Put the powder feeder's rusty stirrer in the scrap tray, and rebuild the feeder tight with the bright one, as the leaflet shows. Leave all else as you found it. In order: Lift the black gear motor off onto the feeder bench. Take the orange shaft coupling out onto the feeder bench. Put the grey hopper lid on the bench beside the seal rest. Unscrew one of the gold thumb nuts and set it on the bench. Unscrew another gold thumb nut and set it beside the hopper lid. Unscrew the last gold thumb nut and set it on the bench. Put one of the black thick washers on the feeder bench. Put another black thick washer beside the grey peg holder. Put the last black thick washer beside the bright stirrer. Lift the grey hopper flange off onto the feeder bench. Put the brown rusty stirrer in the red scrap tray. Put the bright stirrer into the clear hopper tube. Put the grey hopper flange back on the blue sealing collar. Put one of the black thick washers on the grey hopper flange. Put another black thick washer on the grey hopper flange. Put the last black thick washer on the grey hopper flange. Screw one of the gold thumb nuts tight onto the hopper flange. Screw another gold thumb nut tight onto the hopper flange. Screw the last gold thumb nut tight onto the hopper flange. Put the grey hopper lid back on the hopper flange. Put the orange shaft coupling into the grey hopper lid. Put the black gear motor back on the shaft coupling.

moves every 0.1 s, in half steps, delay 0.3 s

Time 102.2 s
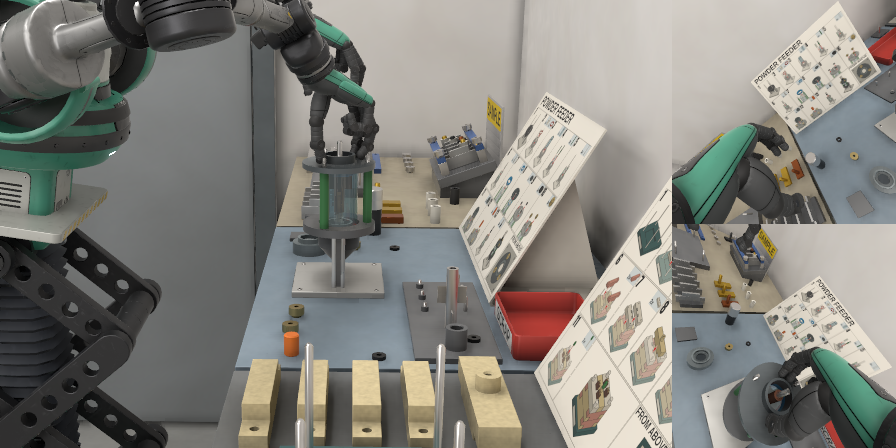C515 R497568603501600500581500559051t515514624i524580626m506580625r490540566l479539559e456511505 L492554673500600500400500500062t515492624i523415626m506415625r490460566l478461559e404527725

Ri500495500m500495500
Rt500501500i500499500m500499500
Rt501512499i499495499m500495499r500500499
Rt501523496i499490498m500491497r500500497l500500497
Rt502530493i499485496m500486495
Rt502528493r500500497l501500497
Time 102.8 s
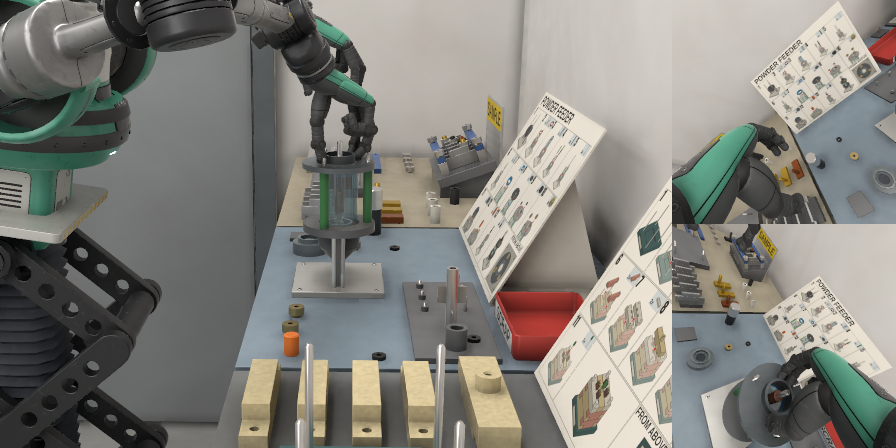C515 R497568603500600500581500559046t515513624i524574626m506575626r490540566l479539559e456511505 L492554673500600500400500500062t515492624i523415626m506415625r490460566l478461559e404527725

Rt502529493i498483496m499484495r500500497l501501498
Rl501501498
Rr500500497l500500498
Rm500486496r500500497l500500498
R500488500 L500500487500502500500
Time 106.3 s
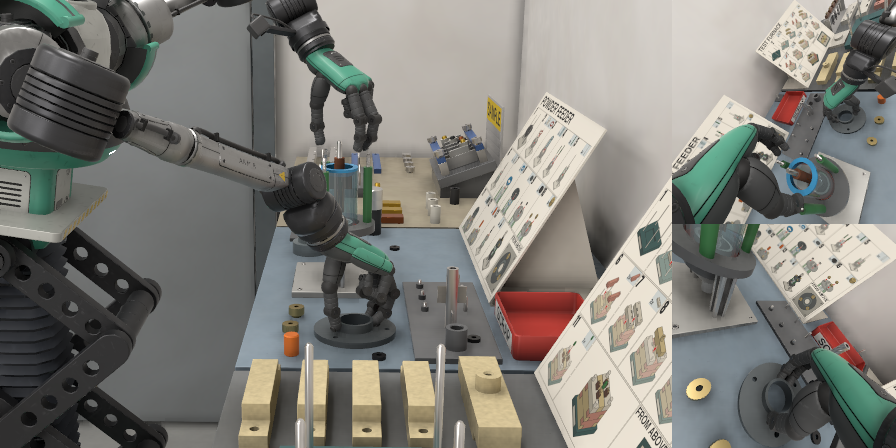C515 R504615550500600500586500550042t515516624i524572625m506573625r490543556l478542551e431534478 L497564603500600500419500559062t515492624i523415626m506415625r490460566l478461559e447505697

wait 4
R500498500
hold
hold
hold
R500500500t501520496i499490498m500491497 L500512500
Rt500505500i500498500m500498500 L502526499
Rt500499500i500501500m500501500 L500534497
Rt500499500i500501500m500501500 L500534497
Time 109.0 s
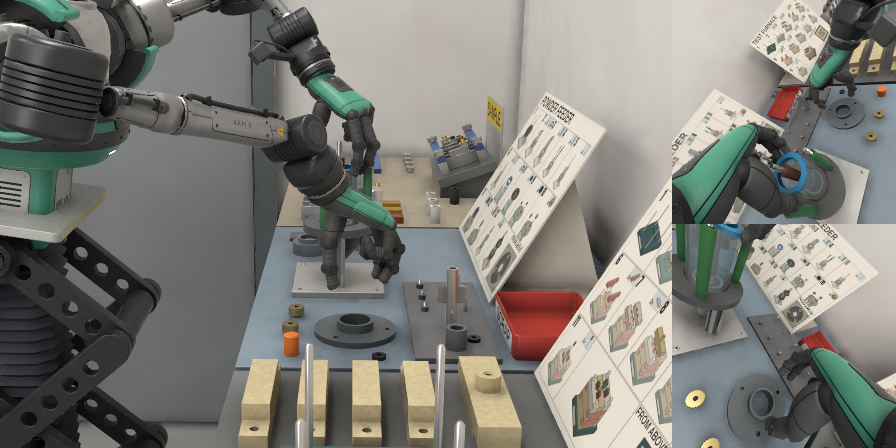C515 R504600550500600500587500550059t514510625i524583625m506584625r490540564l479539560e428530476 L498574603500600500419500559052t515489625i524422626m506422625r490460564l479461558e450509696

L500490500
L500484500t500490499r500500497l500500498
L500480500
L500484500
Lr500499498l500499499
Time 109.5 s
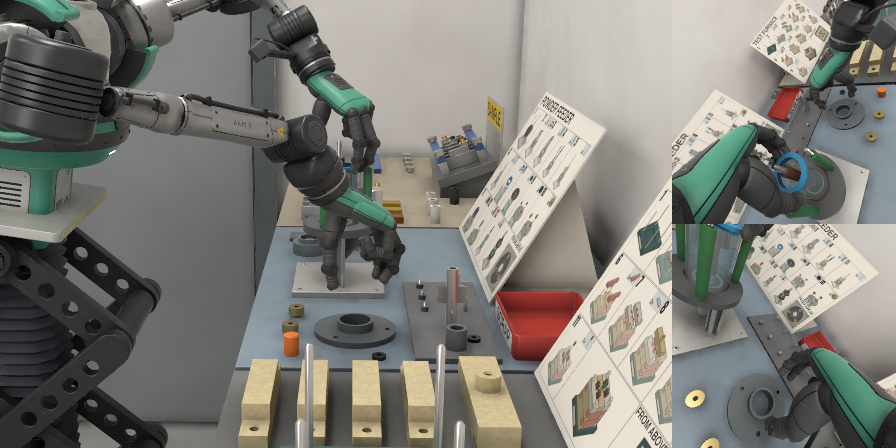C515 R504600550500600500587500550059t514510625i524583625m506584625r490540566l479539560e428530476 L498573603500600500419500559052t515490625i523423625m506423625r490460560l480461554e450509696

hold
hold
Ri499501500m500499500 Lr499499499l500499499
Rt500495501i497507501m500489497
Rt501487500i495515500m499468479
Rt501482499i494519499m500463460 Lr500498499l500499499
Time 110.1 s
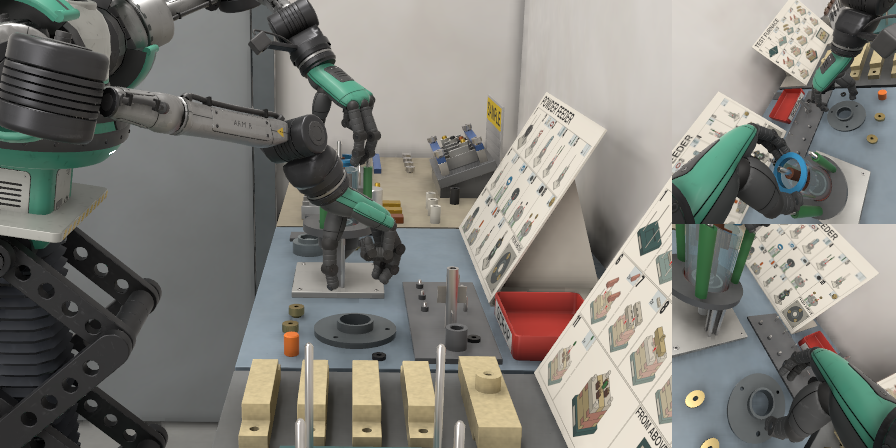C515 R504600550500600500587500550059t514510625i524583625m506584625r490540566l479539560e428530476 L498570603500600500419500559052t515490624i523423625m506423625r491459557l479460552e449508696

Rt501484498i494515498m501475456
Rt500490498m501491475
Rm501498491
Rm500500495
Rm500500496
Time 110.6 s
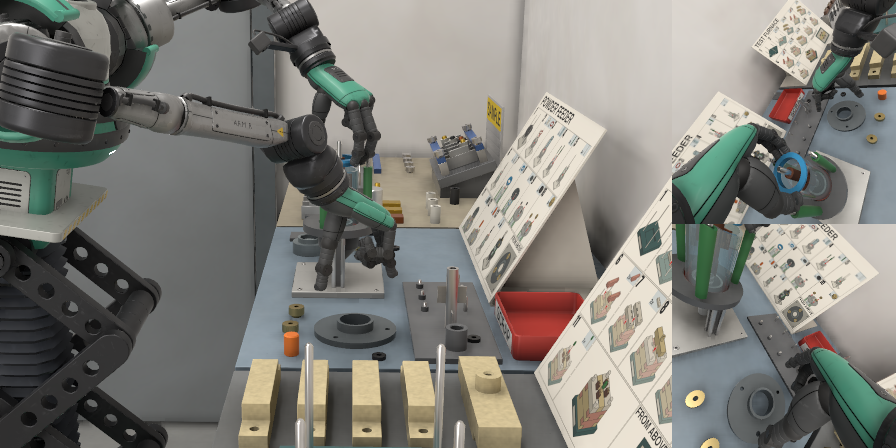C515 R504600550500600500587500550069t515490624i517605624m506544581r490540566l479539560e428530476 L498570603500600500419500559052t515490624i523423625m506423625r490457556l478458551e449508696

R498494501500502500500t500508501i500497501 L498496501
R498476504500508500500t500513501i500491501 L498478501e495486497
R499454511500516500500t500514500i500488501 L500458500e490476497
R498428520500526500500t500512494i500490500 L498440501
R497410525500532500500t500512487e516468510 L497436510
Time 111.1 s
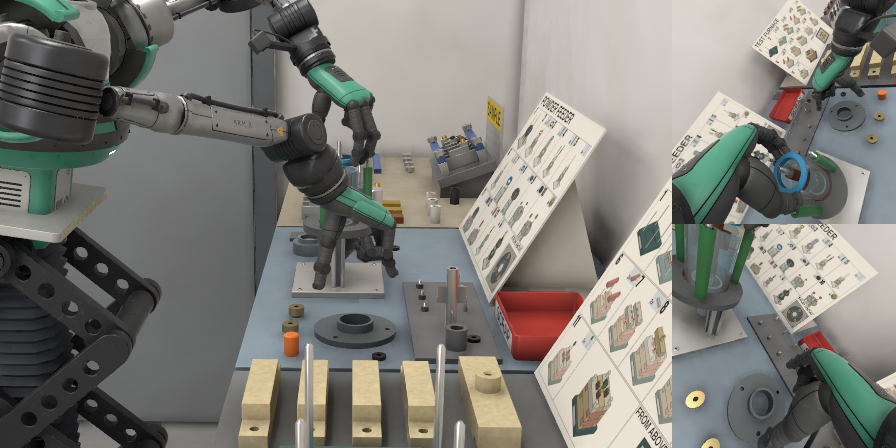C515 R504599550500600500587500549065t515492624i516602625m506543575r490540566l479539560e428530476 L498570603500600500419500559052t515490624i523423625m506423625r490457556l478458551e449508696

R497400528500536500500t500512484i499494490e521464514 L497452538
R498400530498536501500t501510488i500490484e529458520 L493476569501500502500
R496404537498538501500t501511494i501490484 L491494591
R495414545498538501500t501510498i501491490 L488506601
R492430555498538501500t500505499i501490496 L488512607
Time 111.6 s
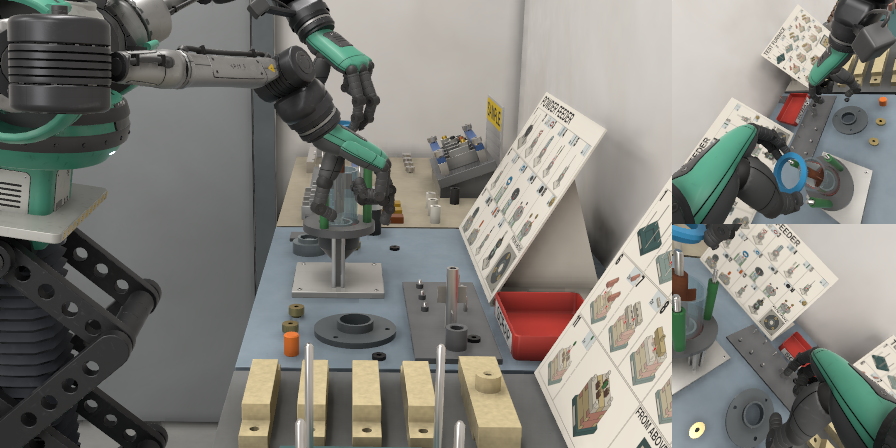C515 R503579555500600501597500525035t516514610i515585621m506543574r490540566l479539560e430525477 L497557608500600500419500559052t515490624i523423625m506423625r490457556l478458551e445503699

R493442565498536501500i501490499 L488514607
R489456580498536501500t501502500i501495500e566446580 L488522604503500500500
R488468591498538501500t500499500i500496500e568444599 L488532601
R486480598498538501500t501500500i500498500 L490544597
R487484602500538500500t500502500 L491554589
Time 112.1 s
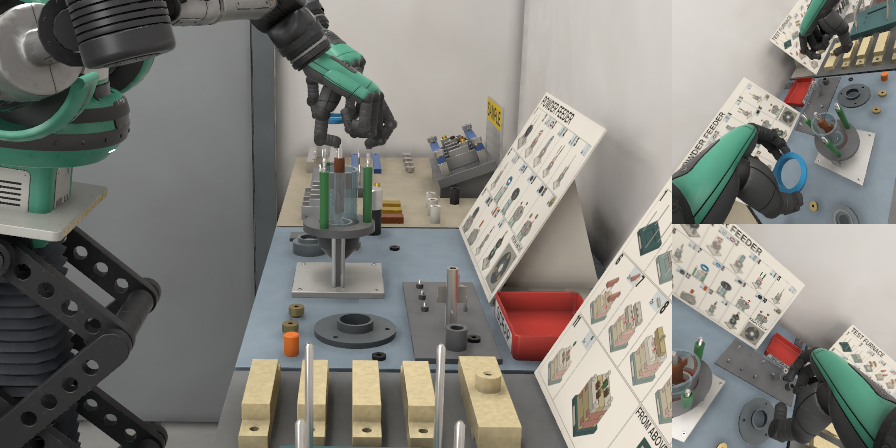C515 R501560568500600500600500491017t516524606i517569608m506543574r490540566l479539560e442514488 L494559634500600499419500559052t515490624i523423625m506423625r490457556l478458551e427514716

R487490600500536500500t500504500 L491564576
R487494592500532500500t500501499i501497499m500500499r500500499l500500499 L493564562
R489508570498524501500t500502500i500499500m500501500r499500500l501500500e524490591 L495552545
R495522545500516500500t500501500i500498500 L496534531
R498534520500508500500t500504499i500497499m500500498r500500498l500500498 L498516514
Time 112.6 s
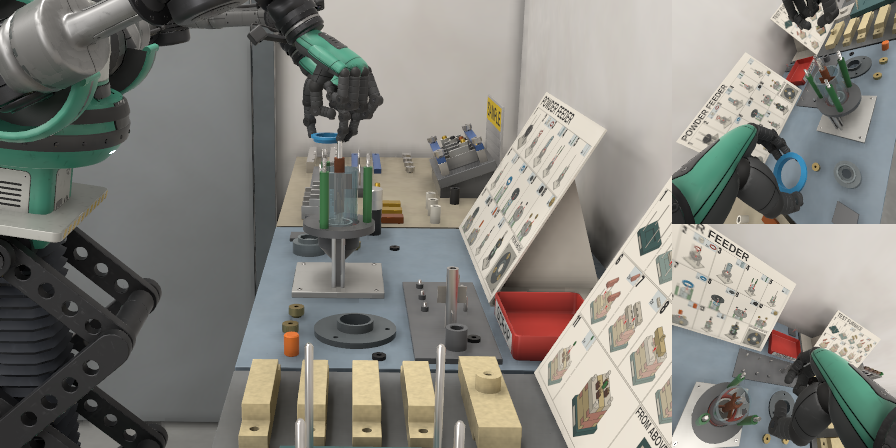C515 R498555594500600500591500459013t517527606i517567608m506543574r490540566l479539560e458503516 L491573657500600500419500559052t515490624i523423625m506423625r490457556l478458551e409527724

R498538504t500501500i500501500m500500501r500500501l499500500
R499524498m500500501r500500501l500500501 L500500497
Rl501500501
Rt500499500l501500500
hold
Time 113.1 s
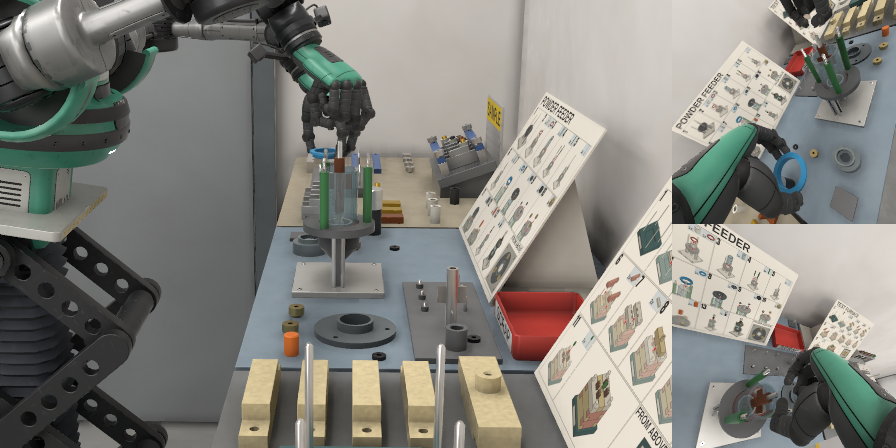C515 R497562602500600500587500450010t517529606i518565607m506544574r490540565l478539559e463504531 L491579662500600500419500559052t515490624i523423625m506423625r490457556l478458551e404530725

R500502500
R500518497 L500498500
R500534497
R500546497
R499548498
R499540498e504512502
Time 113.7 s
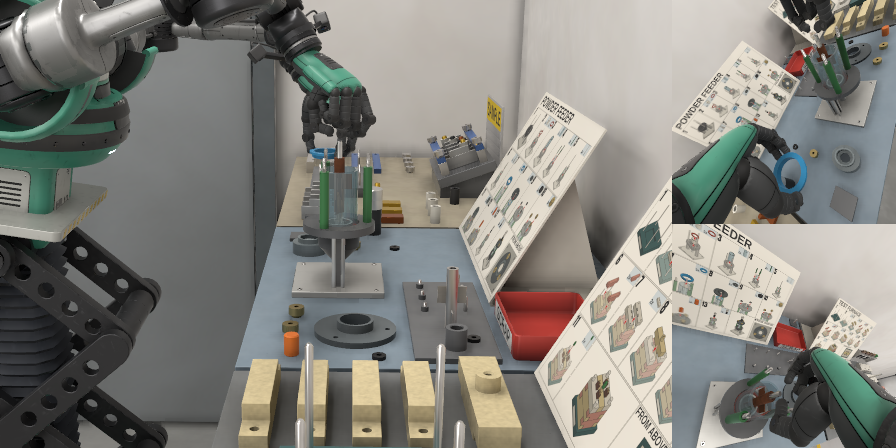C515 R497565602500600500587500450012t517528606i518566607m506544574r490540566l479539560e463505530 L491579662500600500419500559052t515490624i523423625m506423625r490457556l478458551e404530725

R499528498
hold
R500504500
R500500500
Rt500505500i500495500
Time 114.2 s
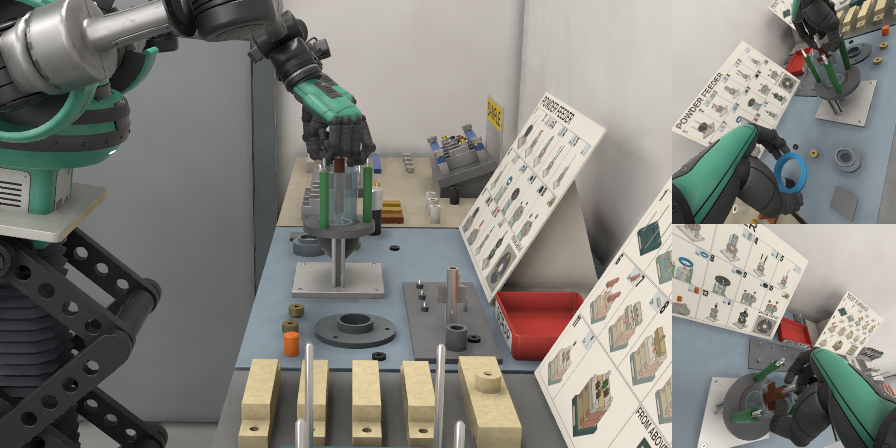C515 R497575601500600500587500450012t517528606i518566607m506544574r490540566l479539560e465509531 L491579662500600500419500559052t515490624i523423625m506423625r490457556l478458551e404531725

hold
hold
Ri500495500
hold
Rt500499500i500499500
Rt501500499i501499499m500500499r500500499
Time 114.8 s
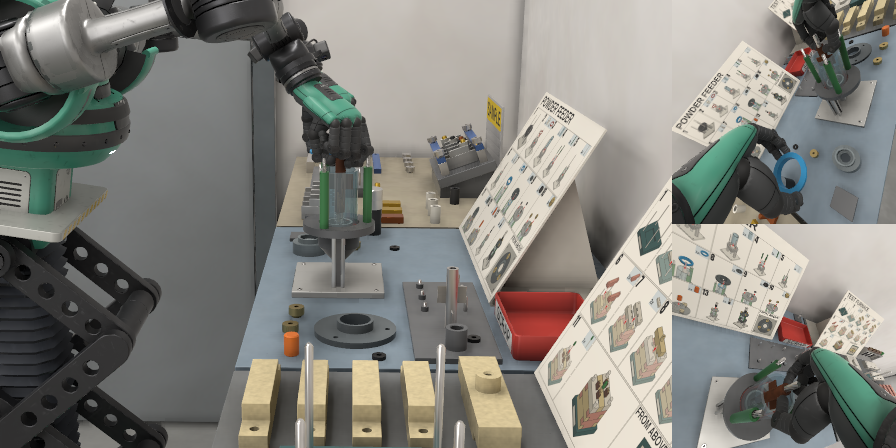C515 R497575601500600500587500450005t517533606i518562608m506544574r490540566l479539560e465510531 L491579662500600500419500559052t515490624i523423625m506423625r490457556l478458551e404531725

Rt501503498i501497498m500500497r500500497l500500497
Rt501504498i501496498l501500497
Rt500505498i500495498m500500497r500500497
Ri500495498m500500497r500500497l501501497
Rm500500497
Rt500505499i501495498m500500497r500500497l500500498
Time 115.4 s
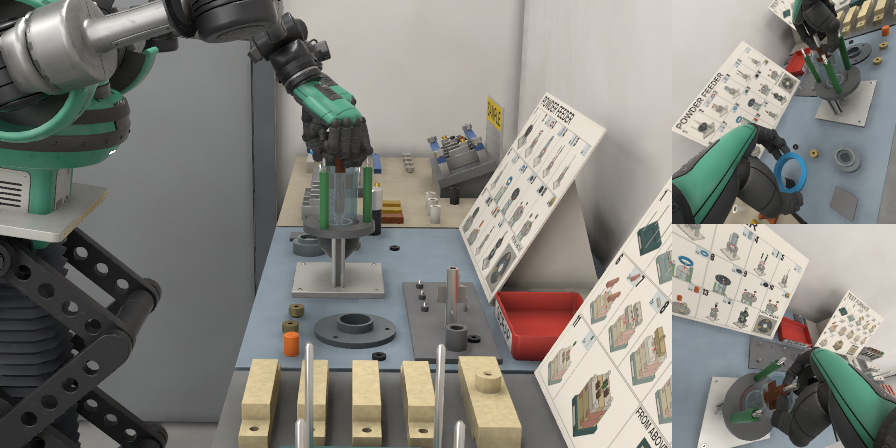C515 R497575601500600500587500450003t518533605i519559607m506544572r490540563l479539557e465510531 L491579662500600500419500559052t515490624i523423625m506423625r490457556l478458551e404531725

Rm500500497r500501497l500500498
Rm500500497l500500498
R500486500t501505498m500500497r500501497l500501498
R500466500
R500440500m500501497r500501498l500501499
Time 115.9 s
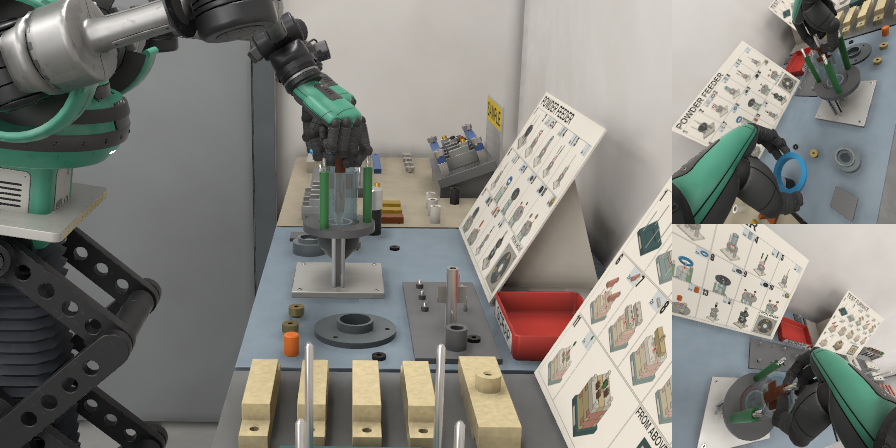C515 R497575601500600500587500450003t517534606i518559608m506544567r490541559l479540554e465510531 L491579662500600500419500559052t515490624i523423625m506423625r490457556l478458551e404531725

R500420500
R500408500e483460495
R500404500r500501499l500501499e482458496
R502406499e476450499
R503408498500500500500e470442501
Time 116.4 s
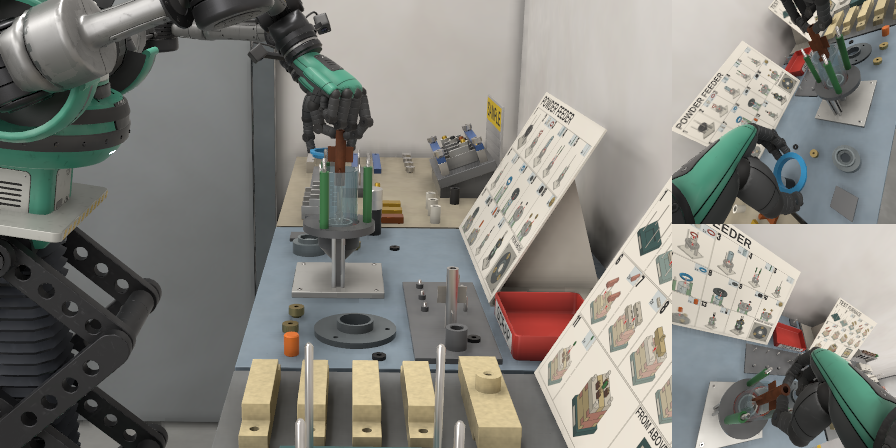C515 R497562601500600500587500450003t518534606i518559608m506545563r490542557l478541552e463506530 L491579662500600500419500559052t515490624i523423625m506423625r490457556l478458551e404531725

R519430482500498500500e474460487
R540458460502492499500
R564490439500488497500
R577504426500488497500
R582512423499486498500
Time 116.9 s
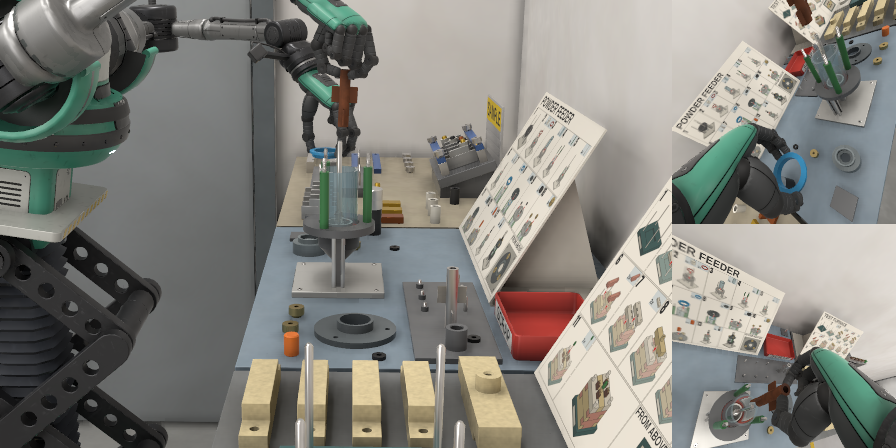C515 R499541599500600500587500451003t518534606i518559608m506545563r490543556l478542551e457494529 L491579662500600500419500559052t515490624i523423625m506423625r490457556l478458551e404531725

R579514422499486498500
R578520425500486497500
R578530425500486497500
R577542426499486496500
R571550428499486496500
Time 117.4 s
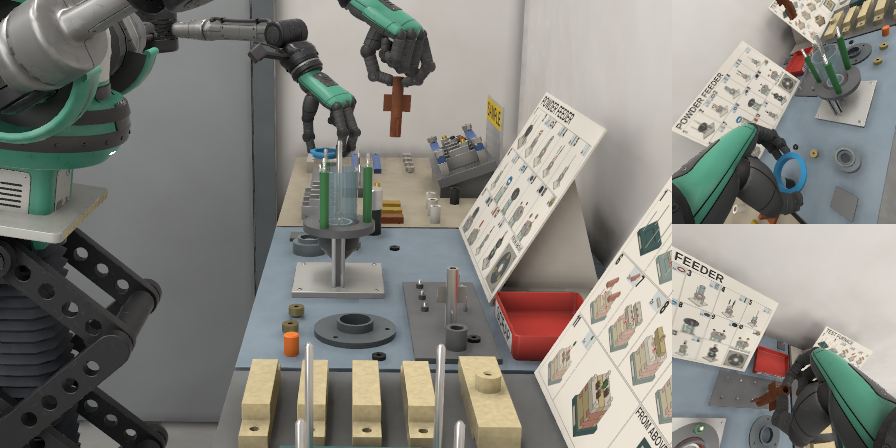C515 R519542580501600500592499462003t518534606i518559608m506545563r490543556l478542551e456499515 L491579662500600500419500559052t515490624i523423625m506423625r490457556l478458551e404531725

R566560435500484497500
R563568437500486497500
R560574440502486496500e497536477
R560574440501486494500
R560574440499486496500
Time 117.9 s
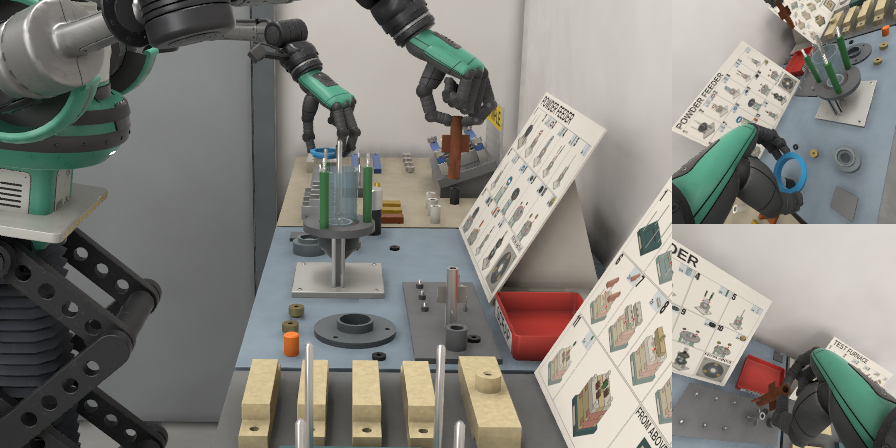C515 R538554562502600499597498475003t518534606i518559608m506545563r490543556l478542551e455510505 L491579662500600500419500559052t515490624i523423625m506423625r490457556l478458551e404531725

R560576440500486497500
R561574442500486497500
R561574442502486496500
R558572444501486494500
R556570445499486496500
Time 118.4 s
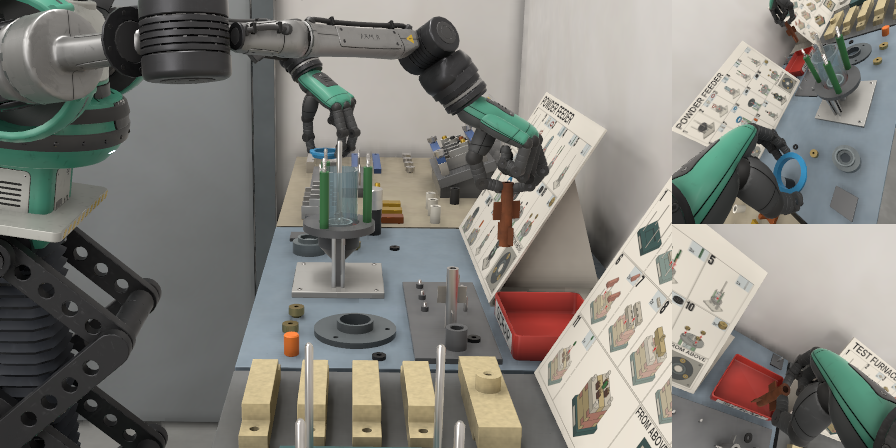C515 R554574547504600500599496487003t518534606i518559608m506545563r490543556l478542551e456520502 L491579662500600500419500559052t515490624i523423625m506423625r490457556l478458551e404530725

R546558456500490497500
R535542467500492497500
R522522483
R509508495
hold
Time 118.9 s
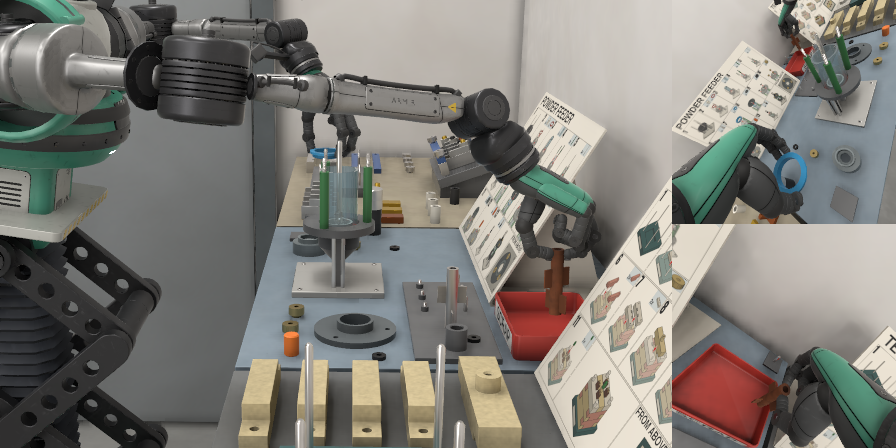C515 R568591533505600500600495498003t518534606i518559608m506545563r490543556l478542551e460532507 L491579662500600500419500559052t515490624i523423625m506423625r490457556l478458551e404530725

hold
hold
hold
hold
hold
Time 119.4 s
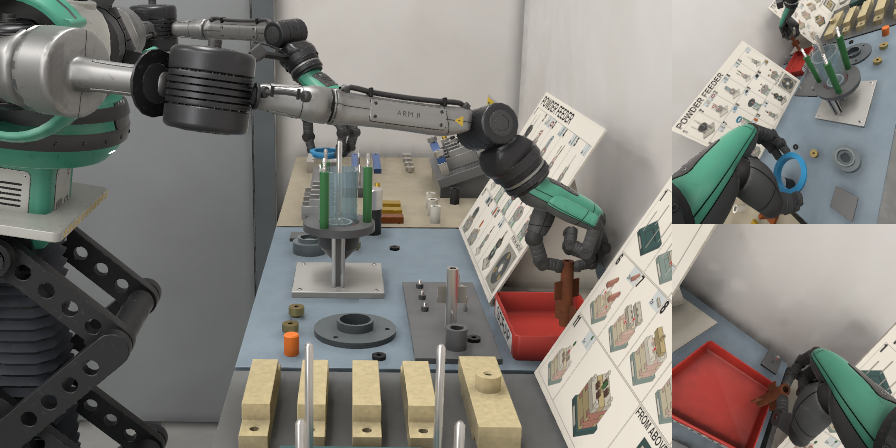C515 R570593531506600500600494500003t518534606i518559608m506545563r490543556l478542551e461534509 L491579662500600500419500559052t515490624i523423625m506423625r490457556l478458551e404530725

hold
R499510506e504500505
R499524508e503504508
R499536511e505512509
R499540511e503516510
R499536508
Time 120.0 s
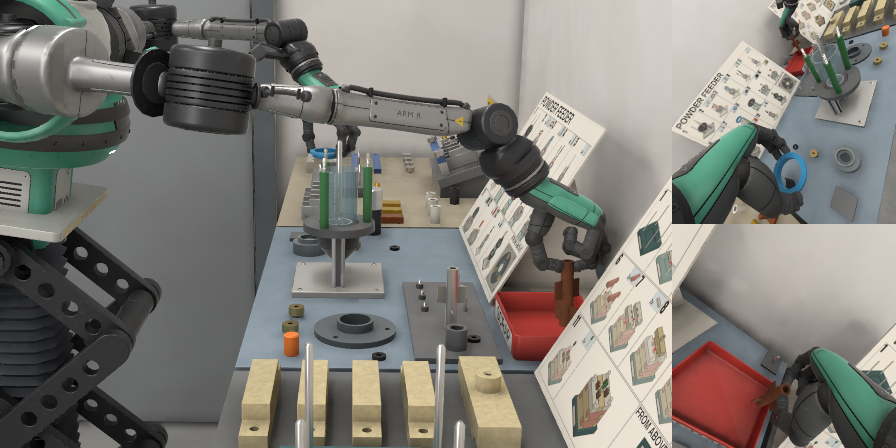C515 R570593532506600500600494500003t518534606i518559608m506545563r490543556l478542551e461534509 L491579662500600500419500559052t515490624i523423625m506423625r490457556l478458551e404530725

R499524506
R498512514
R497504525
R496506537
R496510544
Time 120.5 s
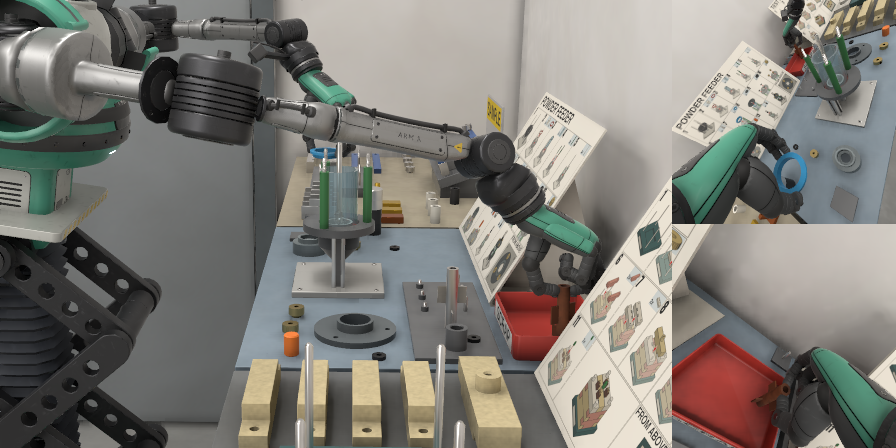C515 R570602534506600500600494500003t518534606i518559608m506545563r490543556l478542551e462538512 L491579662500600500419500559052t515490624i523423625m506423625r490457556l478458551e404531725

R497514548
R497520548
R496524547
R496528544
R498530540t499505498i501494497
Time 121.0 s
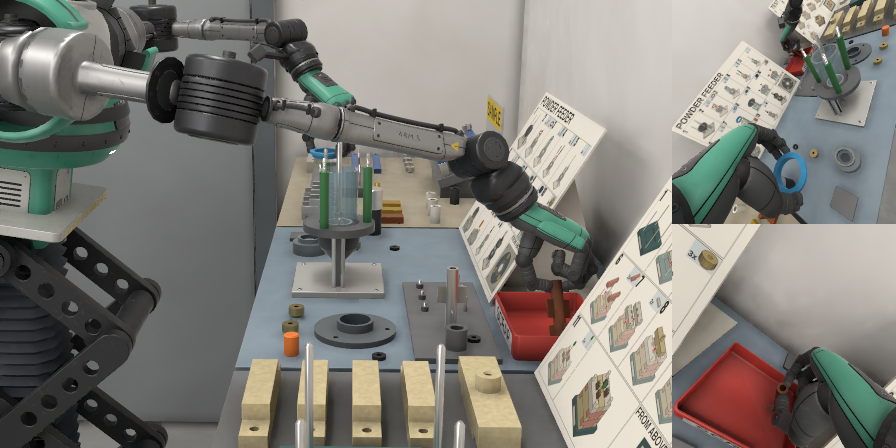C515 R569604544506600500600494500003t518534606i518559608m506545563r490543556l478542551e464538515 L491579662500600500419500559052t515490624i523423625m506423625r490457556l478458551e404531725

R499534534
R498536527t500503499i500497499e504514528
R498532520i500498500e503512523
R500518510t500500502i500499503m500499512r500498510l501497509e503508513
R498508504t500501502i500498502e501504504
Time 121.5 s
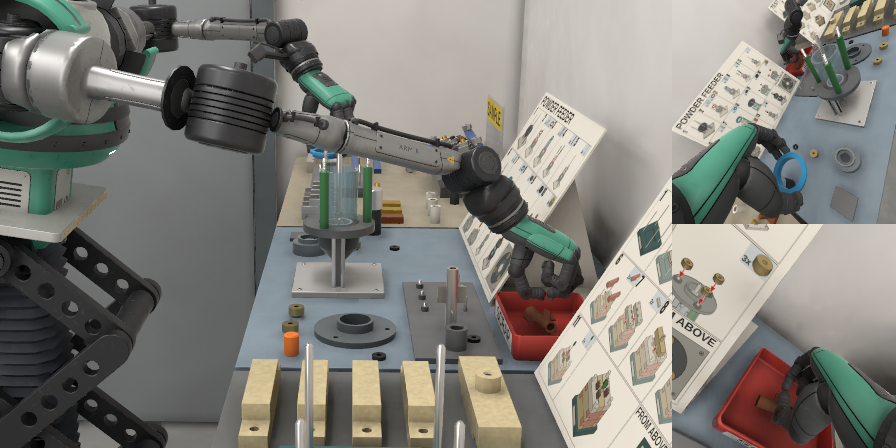C515 R569611554506600500600494500000t517538604i519554605m506545563r490543556l478542551e466542522 L491579662500600500419500559052t515490624i523423625m506423625r490457556l478458551e404531725

Rt500503502
hold
Rt500501499i500498499
Rt500501498m500500499l500500499
R500498500t500498499i500502499 L500498500
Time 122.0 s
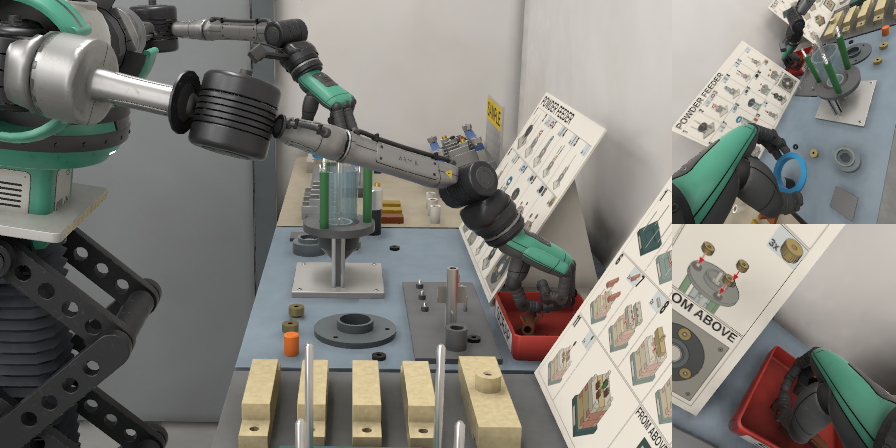C515 R569616557506600500600494500000t517539606i519552608m506544574r490541565l479539559e466544526 L491579662500600500419500559052t515490624i523423625m506423625r490457556l478458551e404531725

Rt500493500i499508500m499500500l501500500
Rt500491500i498511500m500500501l500500501
hold
Ri499505500
hold
hold
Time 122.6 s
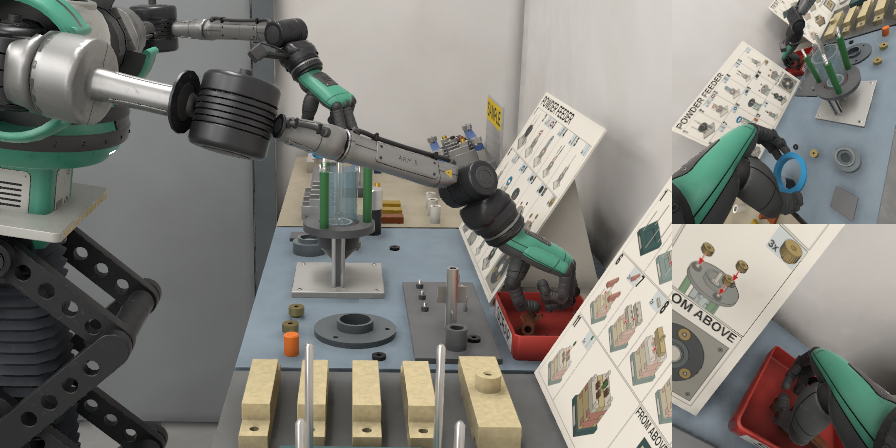C515 R569616557506600500600494500002t517534606i518559608m506544574r490541566l479539559e466544525 L491579662500600500419500559052t515490624i523423625m506423625r490457556l478458551e404531725

R500494500
R500476500
R500454500
R500436500
R498426501
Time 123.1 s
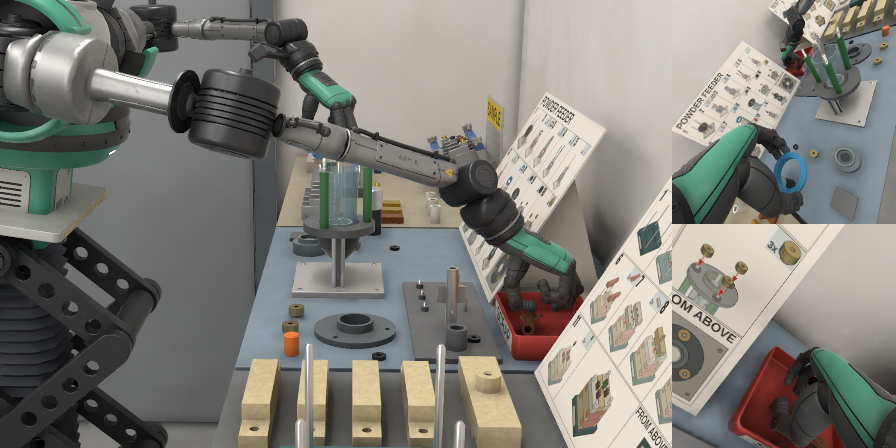C515 R569615557506600500600494500008t517531606i518564608m507544574r490541566l478539560e466544525 L491579662500600500419500559052t515490624i523423625m506423625r490457556l478458551e404531725

R500424500
R494426499501502502500t500497500i499503500e499460483
R481438495501508502500e492456471
R461450490500516503500i500502500
R444472484501526504500
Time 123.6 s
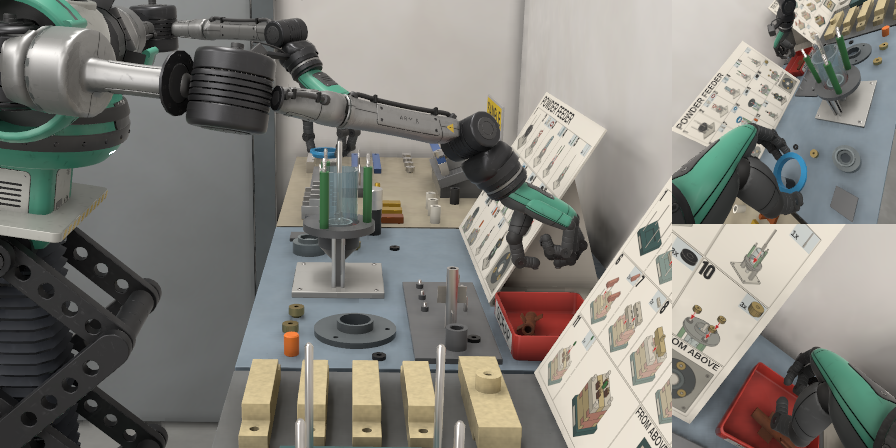C515 R569598557506600500600494499008t517530606i518564608m507544574r490541566l478539560e466536520 L491579662500600500419500559052t515490624i523423625m506423625r490457556l478458551e404531725

R431488481501532504500
R423498480499536506500
R420500477501536507500
R420500477501536507500e476480463
R424500478501536507500
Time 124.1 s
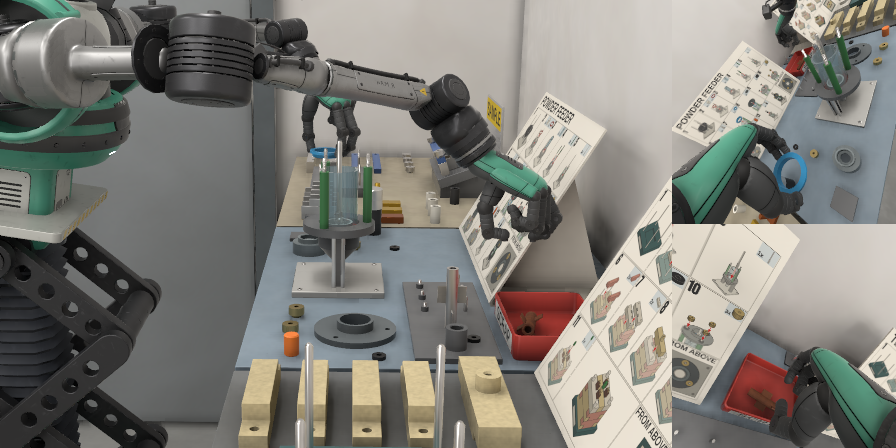C515 R556589553505600500598495480012t517528606i518566608m507544574r490541566l478539560e462527510 L491579662500600500419500559052t515490624i523423625m506423625r490457556l478458551e404531725

R439500484499530506500
R456502489501520504500
R478502495500510503500
hold
R500500500
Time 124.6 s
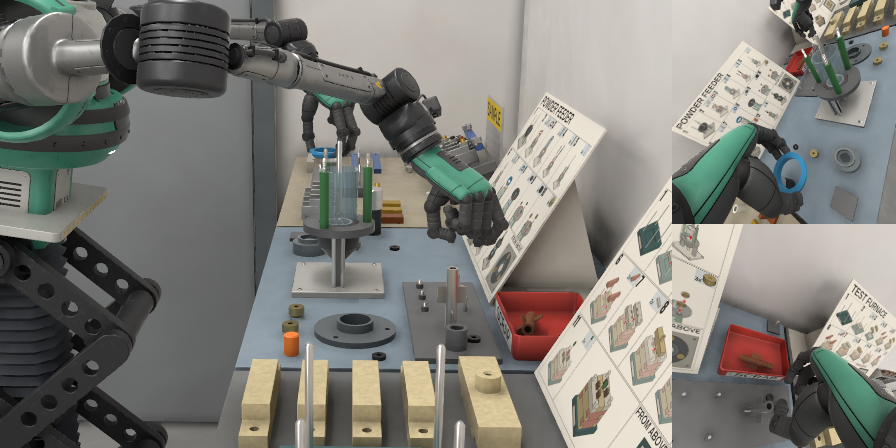C515 R538589548501600500588499452012t517528606i518566608m507544574r490541566l478539560e456523501 L491579662500600500419500559052t515490624i523423625m506423625r490457556l478458551e404531725

hold
R500504500
R498520501
R498536501
R500546503
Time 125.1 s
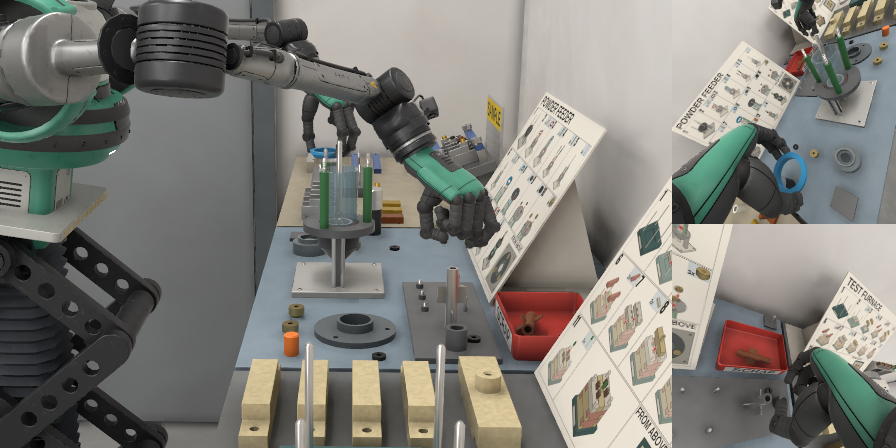C515 R536590548500600500586500450012t517528606i518566608m507544574r490541566l478539560e455523500 L491579662500600500419500559052t515490624i523423625m506423625r490457556l478458551e404531725

R500546503
R498538504e506510508
R498526501
hold
hold
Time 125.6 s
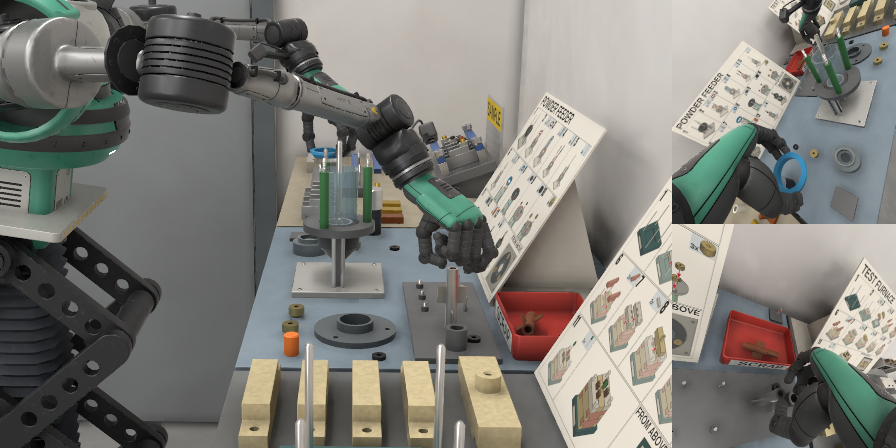C515 R536599548500600500586500450012t517528606i518566608m507544574r490541566l478539560e456527501 L491579662500600500419500559052t515490624i523423625m506423625r490457556l478458551e404531725

Rt500501500i500499500
Rt500505500i500495500
hold
Ri500495500
Ri500495500
Rt500498500i500495500
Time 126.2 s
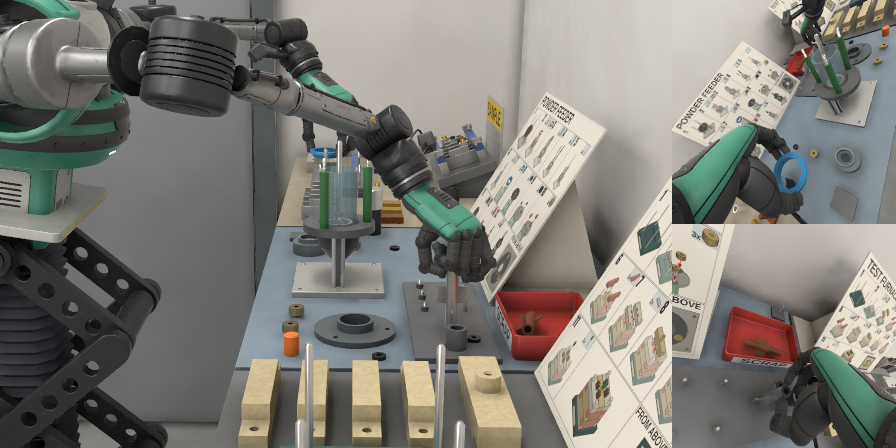C515 R536602549500600500587500450009t517530606i518564608m507544574r490541566l478539560e457528502 L491579662500600500419500559052t515490624i523423625m506423625r490457556l478458551e404531725

Ri500499500
Rt500501499i500499498m500500499l501500499
Rt501505498i501497498m500500497r500500497l501500497
Ri501496497
Rt501505499i501495498m500500497r500500497l501500497
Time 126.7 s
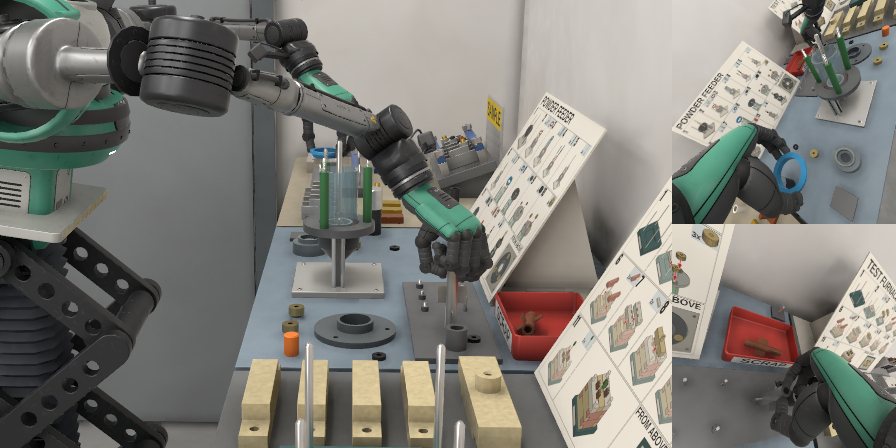C515 R536602549500600500587500450006t517530606i518559608m507544574r490541566l478539560e457528502 L491579662500600500419500559052t515490624i523423625m506423625r490457556l478458551e404531725

Ri501494498m500500497r500500497l501500497
Rm500500497
R500486500t500504498m500500497r500500497l500500498
R500468500m500500497r500500497l500500498
R501446502
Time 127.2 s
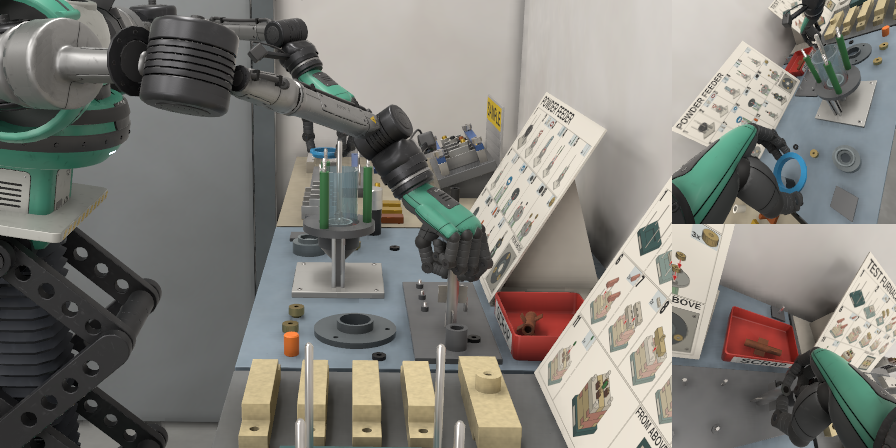C515 R536602549500600500587500450003t518533606i519558608m507544570r490540561l480539555e457528502 L491579662500600500419500559052t515490624i523423625m506423625r490457556l478458551e404531725

R500430503m500500497r500501497l500501498
R497422505e491464495
R493420511m500500497
R485418522m500501498r499501499l500501499
R476414531
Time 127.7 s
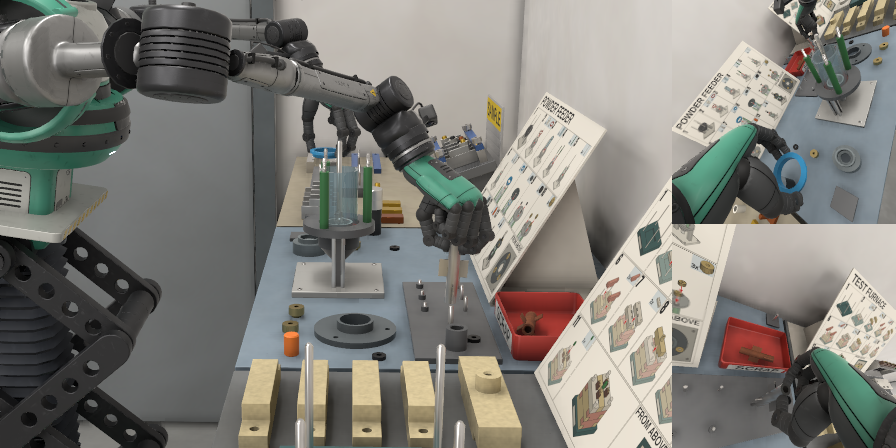C515 R536590549500600500586500450003t518533606i519558608m507544565r491541557l479540552e456524501 L491579662500600500419500559052t515490624i523423625m506423625r490457556l478458551e404531725

R473406540
R471404544r500502499l500501500e500456516 Le500502500
R467408549500498503500e498452520
R464412551
R459422558
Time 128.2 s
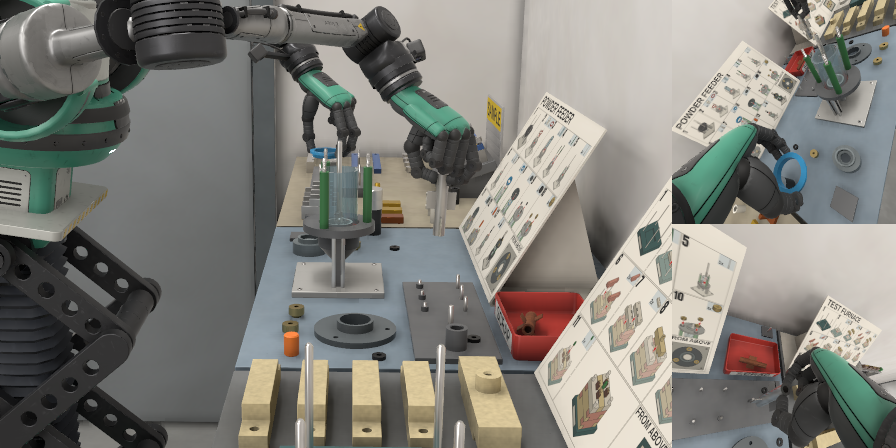C515 R530568556501600500586499450003t518533606i519558608m507545563r490542556l478541551e454516501 L491579662500600500419500559052t515490624i523423625m506423625r490457556l478458551e404530725

R453432566
R446452576
R439470581
R438484585e511474550
R438492585
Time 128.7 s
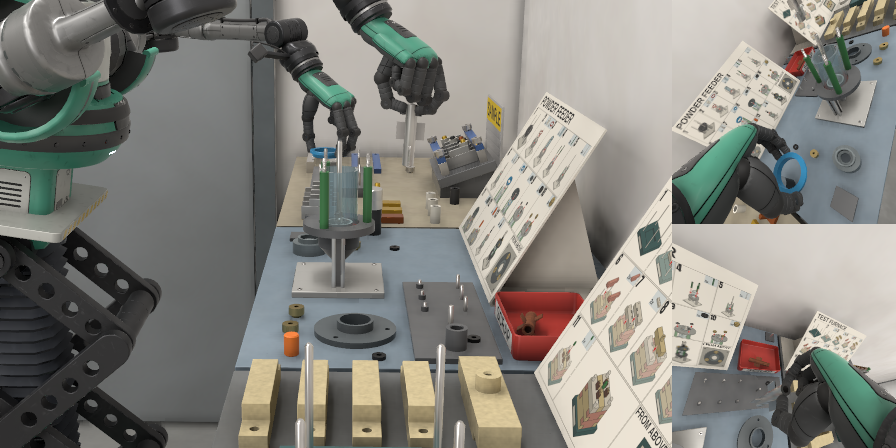C515 R520548571500600500587500450003t518533606i519558608m507545563r490543556l478542551e455505508 L491579662500600500419500559052t515490624i523423625m506423625r490457556l478458551e404531725

R438496583
R441498577
R453498563
R466498547e500482538
R481498525e495480522
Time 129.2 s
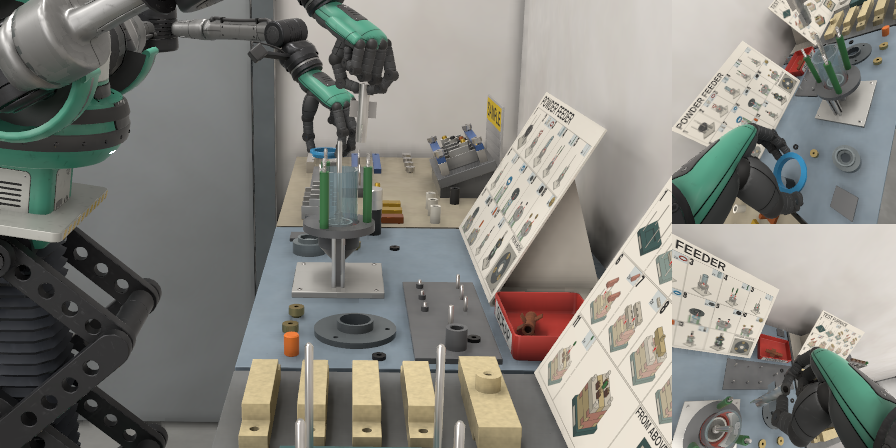C515 R504546592500600500587500450003t518533606i519558608m507545563r490543556l478542551e458500521 L491579662500600500419500559052t515490624i523423625m506423625r490457556l478458551e404530725

R492498509e495488507
hold
hold
hold
hold
